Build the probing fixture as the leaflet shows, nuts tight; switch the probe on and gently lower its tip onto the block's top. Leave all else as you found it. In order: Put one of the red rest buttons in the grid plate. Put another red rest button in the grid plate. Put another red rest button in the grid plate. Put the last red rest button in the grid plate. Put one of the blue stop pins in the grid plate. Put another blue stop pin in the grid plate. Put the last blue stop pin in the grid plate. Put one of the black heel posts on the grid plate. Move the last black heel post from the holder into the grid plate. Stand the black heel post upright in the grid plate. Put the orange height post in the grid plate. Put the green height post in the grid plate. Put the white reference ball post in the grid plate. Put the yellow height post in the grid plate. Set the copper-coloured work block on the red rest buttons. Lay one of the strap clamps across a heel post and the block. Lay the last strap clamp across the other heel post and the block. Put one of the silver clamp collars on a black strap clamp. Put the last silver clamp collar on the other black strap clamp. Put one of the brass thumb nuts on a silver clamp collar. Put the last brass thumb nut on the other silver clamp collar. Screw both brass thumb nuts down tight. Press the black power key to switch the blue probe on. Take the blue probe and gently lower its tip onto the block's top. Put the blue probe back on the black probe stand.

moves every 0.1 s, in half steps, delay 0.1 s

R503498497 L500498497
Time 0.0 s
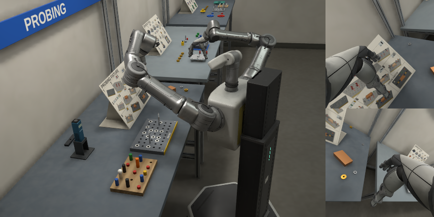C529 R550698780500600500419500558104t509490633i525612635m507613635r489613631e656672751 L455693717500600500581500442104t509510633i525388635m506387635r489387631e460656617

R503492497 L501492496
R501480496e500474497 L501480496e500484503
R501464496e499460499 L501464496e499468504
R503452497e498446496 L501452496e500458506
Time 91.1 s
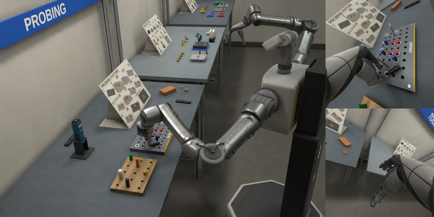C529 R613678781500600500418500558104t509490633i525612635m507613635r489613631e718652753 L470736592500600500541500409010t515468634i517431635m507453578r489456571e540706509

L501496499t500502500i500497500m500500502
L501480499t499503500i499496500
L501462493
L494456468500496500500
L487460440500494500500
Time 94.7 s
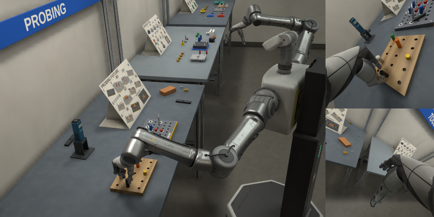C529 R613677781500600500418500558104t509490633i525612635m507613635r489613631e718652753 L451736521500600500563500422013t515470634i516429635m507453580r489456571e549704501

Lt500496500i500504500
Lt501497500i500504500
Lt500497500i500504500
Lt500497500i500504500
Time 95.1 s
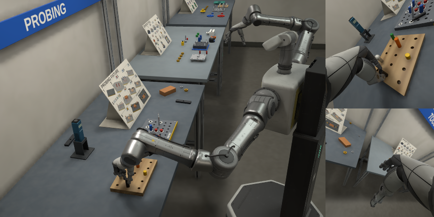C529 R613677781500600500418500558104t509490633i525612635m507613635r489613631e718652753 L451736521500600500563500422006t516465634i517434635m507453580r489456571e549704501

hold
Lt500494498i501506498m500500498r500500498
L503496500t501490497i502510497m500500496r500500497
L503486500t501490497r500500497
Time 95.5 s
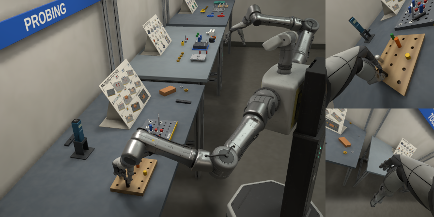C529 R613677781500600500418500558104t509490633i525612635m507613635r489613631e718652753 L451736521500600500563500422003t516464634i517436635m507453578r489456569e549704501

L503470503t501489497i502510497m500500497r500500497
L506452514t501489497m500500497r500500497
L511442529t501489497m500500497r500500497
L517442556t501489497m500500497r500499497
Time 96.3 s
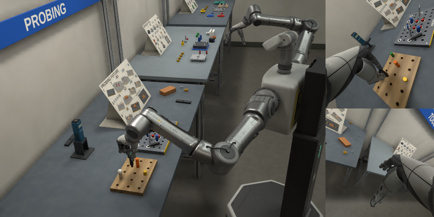C529 R613678781500600500418500558104t509490633i525612635m507613635r489613631e718652753 L457718543500600499563499423003t516463634i518436635m507453571r489455562e549697500

L529474599t501489497m500499497r500499498
L528476601503500500500
L529480599
L530482600
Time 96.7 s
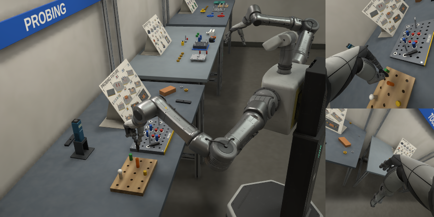C529 R613677781500600500418500558104t509490633i525612635m507613635r489613631e718652753 L462713565500600499563499423003t516463634i518436635m507452568r489454560e547693502

L529482602
L528484601
L529486599
L528488601
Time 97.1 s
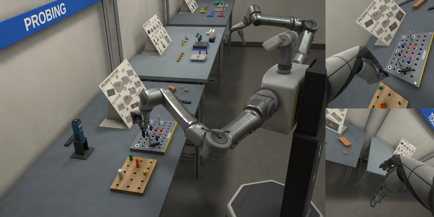C529 R613678781500600500418500558104t509490633i525612635m507613635r489613631e718652753 L468710587500600499563499423003t516463634i518436635m507452568r489454560e541684506

L528488601
L529490602
L528492601
L528494601
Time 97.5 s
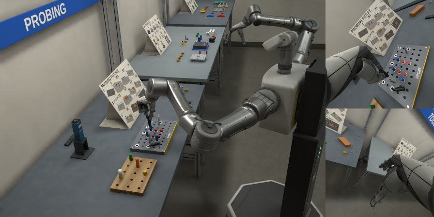C529 R613678781500600500418500558104t509490633i525612635m507613635r489613631e718652753 L474709609500600499563499423003t516463634i518436635m507452568r489454560e531683516

L528496603
L529498602
L528500601
L529506599
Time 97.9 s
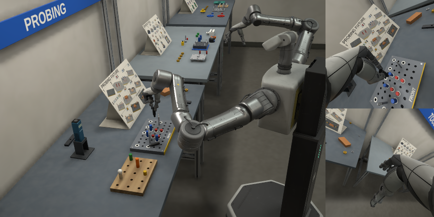C529 R613678781500600500418500558104t509490633i525612635m507613635r489613631e718652753 L480709632500600499563499423003t516463634i518436635m507452568r489454560e518691533

L529514596
L524536581
L517558559
L510574531
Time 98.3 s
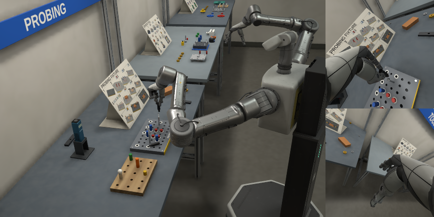C529 R613678781500600500418500558104t509490633i525612635m507613635r489613631e718652753 L485717650500600499563499423003t516463634i518436635m507452568r489454560e512700548

L505578507
L503564497
L501544496
L500522497
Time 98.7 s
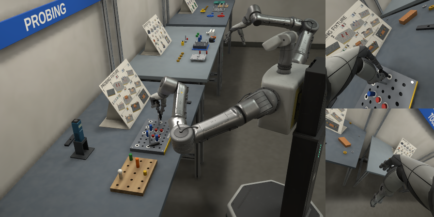C529 R613677781500600500418500558104t509490633i525612635m507613635r489613631e718652753 L485731651500600500563500423003t516463634i518436635m507452568r489454560e514708547

hold
hold
hold
L501498499
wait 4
L501498496
hold
L500500497
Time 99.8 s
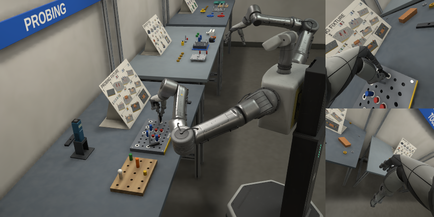C529 R613678781500600500418500558104t509490633i525612635m507613635r489613631e718652753 L485732651500600500563500423003t516463634i518436635m507452568r489454560e514708547

hold
hold
L500498500t503489497r500499500
L500500503t503489497
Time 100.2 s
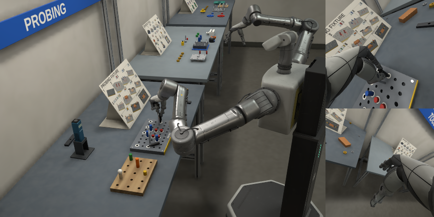C529 R613678781500600500418500558104t509490633i525612635m507613635r489613631e718652753 L485732651500600500563500423003t516463634i518436635m507452568r489454560e514708547

Lt504489497i501510497
L501502499t504489497
L500506497t504489497
L501508499t504490497
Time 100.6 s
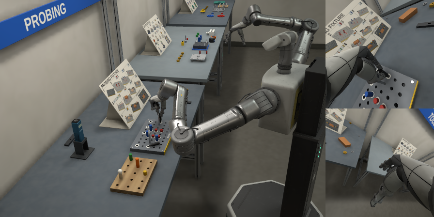C529 R613678781500600500418500558104t509490633i525612635m507613635r489613631e718652753 L485733651500600500563500423003t516463634i517436636m507452568r489453560e514709547

L501512499t504490497
L501516499t503492498i501508498
L501514499t501497499i500503499
L501506499t500501500i500499500
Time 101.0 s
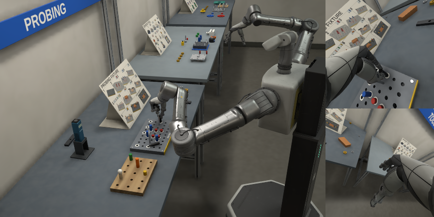C529 R613678781500600500418500558104t509490633i525612635m507613635r489613631e718652753 L485736651500600500563500423003t516463634i517435636m507452568r489453560e515711547

L500500497
Lt500501500i500499500
Lt500501500i500499500
Lt500503500i500497500
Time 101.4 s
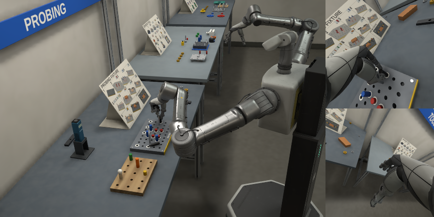C529 R613678781500600500418500558104t509490633i525612635m507613635r489613631e718652753 L485736651500600500563500423006t516465634i517434636m507452568r489453560e515711547

hold
Lm500500502r500501502
Lt500501500i499499500m500501505r500502505
Lm499500505r500501506
